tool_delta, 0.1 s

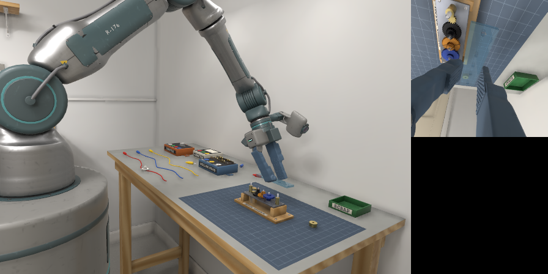R 229 247 793, 35 88 -30, 83 -14 54, 28. Base. Camera 344, 1 17 98, 100 -4 0

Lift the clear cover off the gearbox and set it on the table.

R517539533499500500472 B500500500
